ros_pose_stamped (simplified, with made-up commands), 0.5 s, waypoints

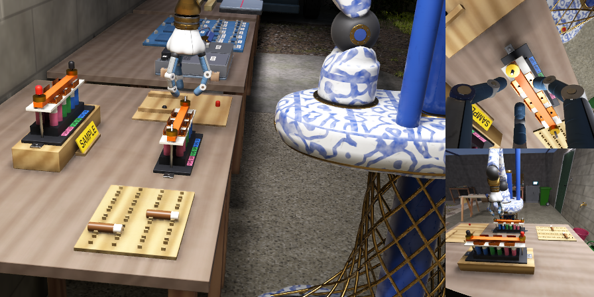R 456 44 140, 1 -1 -100, -48 88 -1, 45, tips 0 -30 146, 26 16 147, -26 15 147. Base. Camera 265 1389 557, 6 -92 -39, -99 -9 5
pose: {position: {x: 0.4559, y: 0.0439, z: 0.1397}, orientation: {x: -0.247, y: 0.969, z: -0.004, w: 0.003}}
gripper: {position: 0.0449}
thumb: {thumb_x: 0.0000, thumb_y: -0.0303, thumb_z: 0.1462}
index: {index_x: 0.0264, index_y: 0.0155, index_z: 0.1471}
middle: {middle_x: -0.0263, middle_y: 0.0152, middle_z: 0.1470}
base: {forward: 0.0000, left: 0.0000, turn_left: 0.000}

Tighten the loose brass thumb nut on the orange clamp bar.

pose: {position: {x: 0.4550, y: 0.0206, z: 0.1124}, orientation: {x: -0.670, y: 0.742, z: -0.003, w: 0.001}}
gripper: {position: 0.0442}
index: {index_x: 0.0263, index_y: 0.0155, index_z: 0.1472}
middle: {middle_x: -0.0262, middle_y: 0.0151, middle_z: 0.1470}
base: {forward: 0.0000, left: 0.0001, turn_left: 0.000}
